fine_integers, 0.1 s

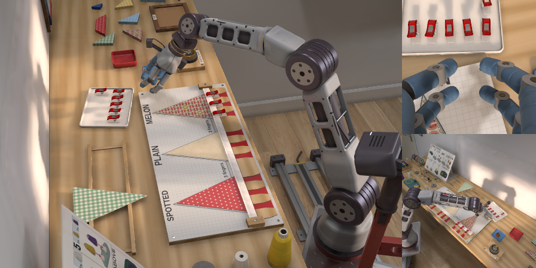R 986 -117 78, 55 19 -81, 34 -94 0, 24, tips 18 -20 147, 18 20 147, -18 20 146, -18 -21 146. Base. Camera 364 1131 1074, 25 -71 -66, -94 -34 1
98564,-11684,7826,-28533,-4948,-9275,2413,1842,-2000,14651,1842,2013,14676,-1842,1984,14631,-1842,-2060,14633,0,0,0

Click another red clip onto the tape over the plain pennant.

104172,-11398,7787,-28697,-4357,-9249,2412,1842,-1996,14655,1842,2034,14678,-1842,2029,14640,-1842,-2049,14638,3,4,6
